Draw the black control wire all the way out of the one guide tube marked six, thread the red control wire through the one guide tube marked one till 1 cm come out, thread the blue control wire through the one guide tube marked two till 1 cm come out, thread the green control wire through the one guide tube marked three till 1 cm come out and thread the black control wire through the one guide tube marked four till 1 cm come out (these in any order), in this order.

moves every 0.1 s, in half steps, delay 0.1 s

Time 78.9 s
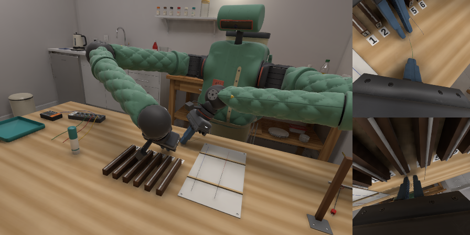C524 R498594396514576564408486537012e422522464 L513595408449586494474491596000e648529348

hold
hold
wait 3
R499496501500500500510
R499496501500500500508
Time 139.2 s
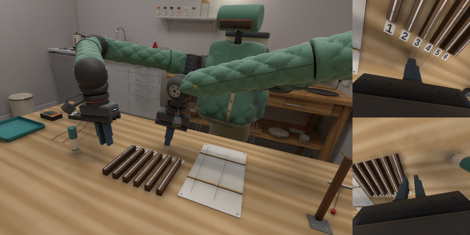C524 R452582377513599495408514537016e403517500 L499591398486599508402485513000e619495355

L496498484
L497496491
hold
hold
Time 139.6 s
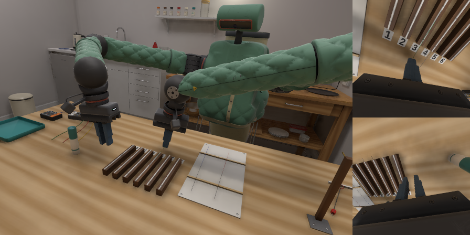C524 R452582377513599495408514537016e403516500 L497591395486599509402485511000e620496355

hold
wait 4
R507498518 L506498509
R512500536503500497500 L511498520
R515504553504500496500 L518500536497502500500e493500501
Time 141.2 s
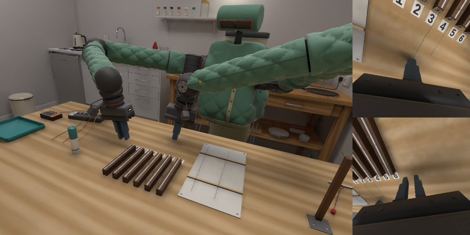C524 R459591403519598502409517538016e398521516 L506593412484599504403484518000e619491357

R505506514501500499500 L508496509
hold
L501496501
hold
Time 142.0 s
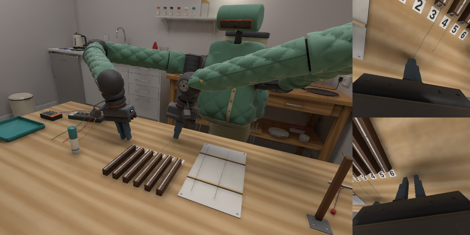C524 R460593406520598503409517538016e397522519 L507592413484599504403483519000e619490357

L497506491494500503500
L499506493
L497506494
L497504494506498497500
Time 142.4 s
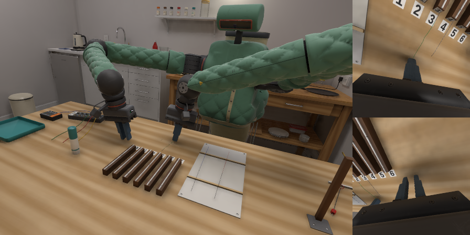C524 R460593406520598503409517538016e397522518 L506594411483599501403483519000e618490357

L496500493513498496500
L496498493516498496500
L496496493513498496500e500524492
L497496494e496514496
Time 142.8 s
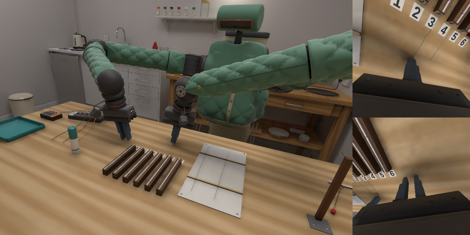C524 R460593406520598503409517538016e397522518 L505595409486599509403484517000e619494355

L497498491e494512497
L496498490497500500500e493508499
L496498487494500503500e490502501
L493496487490498504500
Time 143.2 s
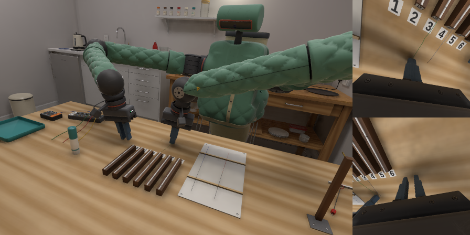C524 R460593406520598503409517538016e397522519 L503595407486599509402485516000e619495355

L495496486489498506500
L496496490
L499496496496500501500
L501496499
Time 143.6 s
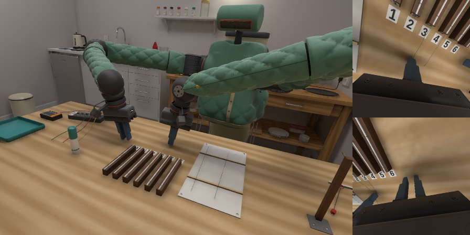C524 R460593406520598503409517538016e397522519 L502595405484599504403483516000e618493356

hold
hold
hold
L497496497499498501500
L492492494
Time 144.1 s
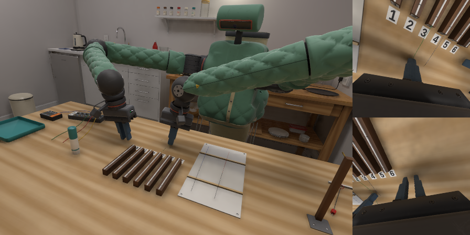C524 R460593406520598503409517538016e397522519 L502594404484599503403484516000e618492356

L492490491503496500500
L492488491507496499500
L493486490510494496500
L494486491510494496500
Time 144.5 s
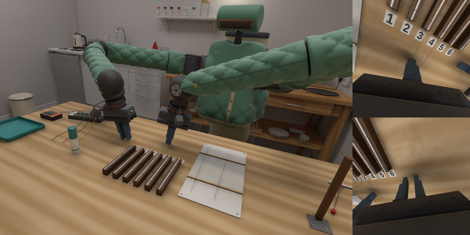C524 R460593406520598503409517538016e397522519 L499593403484599505402484513000e618493356

L494488491510496496500
L496490493509496497500
L499492493506500497500
L503494492503504500500
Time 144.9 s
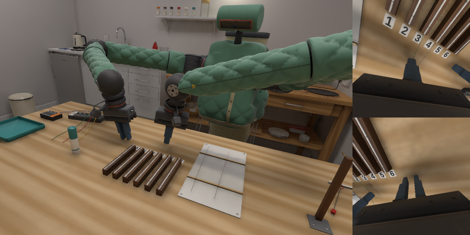C524 R460593406520598503409517538016e397522519 L498591401487599511401486509000e618495355

L507496490501508501500e506514494
L510498490501510501500e506514494
L510496490501512501500
L510496490500512500500
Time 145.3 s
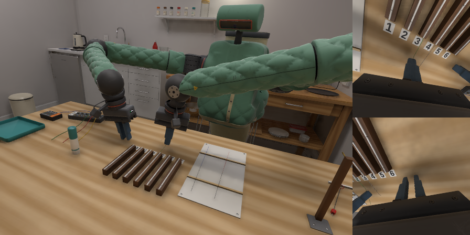C524 R460593406520598503409517538016e397522519 L499591399488598513402486515000e620496354

L509498492499510501500
L506498492499506501500
L503498492
L499498490
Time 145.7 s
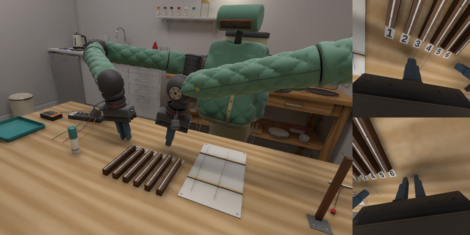C524 R460593406520598503409517538016e397522519 L500591397488598514403485521000e622498354

L497498491499498501500
L496498493497496500500
L496498493497494500500
L496500496497494500500
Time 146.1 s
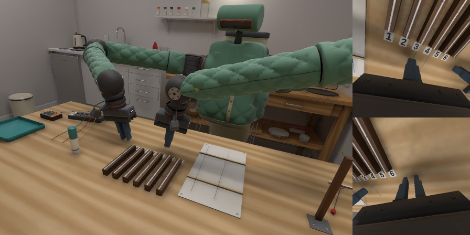C524 R460593406520598503409517538016e397522519 L499591395488598513403485519000e622498354

L497500497496494501500
L499500499496494501500
hold
L501496501
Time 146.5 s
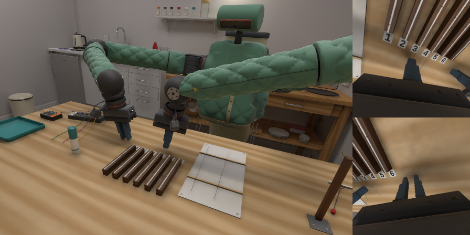C524 R460593406520598503409517538016e397522519 L498592394487599510402485515000e621497354

hold
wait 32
R501484499 L503498500501500501510
R501472496499500501500 L503498500501500501514
R499462487497500503500 L503498500500500500500
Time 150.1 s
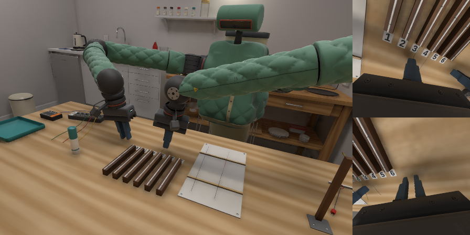C524 R460591406520598503409517538016e397522519 L498592394486599510402485515000e621497354

R496460479496500504500e507484479 L503494500499500499522e490500501
R493462470e509484472 L506478497499502499500e497492503
R492468463497500503500e510488465 L514460489497506497500e507486504
R492476457496500504500 L534452466494510494500e527486502
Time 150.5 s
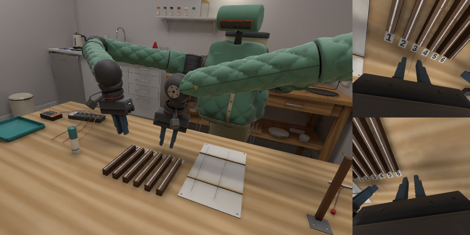C524 R458584400518598501409516537016e398518517 L499589393487599510402486516026e621496355

R492482455496500504500 L553456445493510493500e545490501
R491486453496500504500 L566468430493512493500e557498498
R489488452496500504500 L572486427492512491500e558508496
R488490453494500503500 L572502424492512491500e554514495
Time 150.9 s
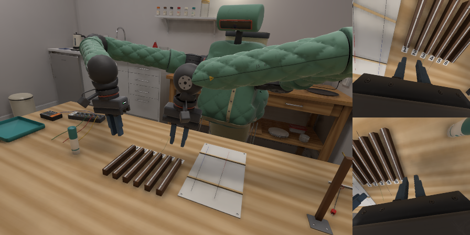C524 R456581391515599498408515537016e400516510 L509582382493600506404492525026e631492355

R489494455494500503500 L569512427492512491500e548520495
R492496463 L557518441493510493500e535518496
R493496473497500503500 L544520457494508494500e521518496
R497494486 L527518473496506496500e506516494
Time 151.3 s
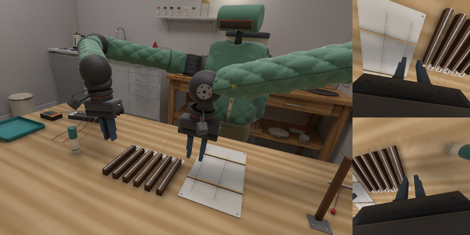C524 R453580382514599495408515537016e402515504 L522585368498600501406498533026e643494355

L511512489e494514494
L503504497
hold
L501498501
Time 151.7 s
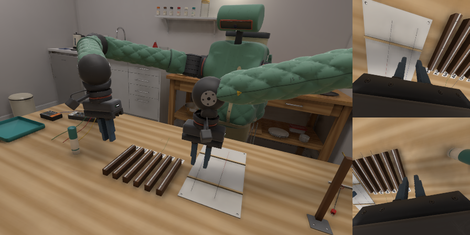C524 R453580381513599495408514536016e403515503 L524587365500600500406500535026e645495355

hold
R503498500
hold
L501496501
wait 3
L501524501500500500488
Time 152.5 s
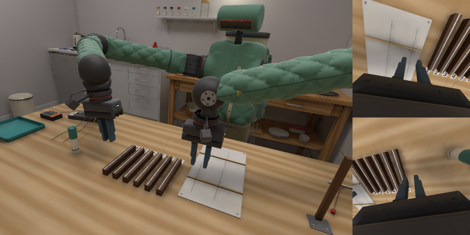C524 R453580381513599494408514536016e403515503 L524587365500600500406500535026e645495355

L503546500500498500500
L503546500e482528490
L503526500e483516494
L501508501
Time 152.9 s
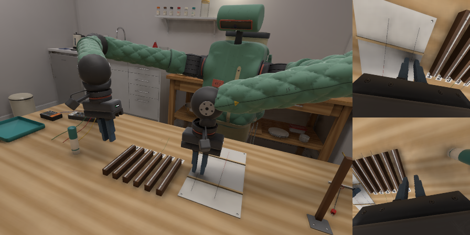C524 R453580380513599495408514536016e403515502 L524595365500600500406500534014e644498353

R503496503
hold
L501500501500500500486
hold
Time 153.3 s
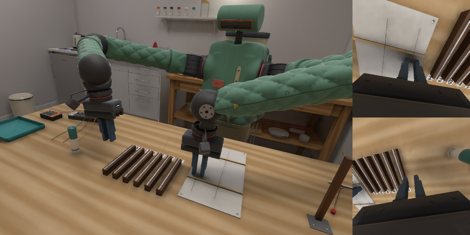C524 R453580381513599494408514536016e403515502 L524596365500600500406500534014e644498353

hold
hold
L503500503
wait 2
L503494503
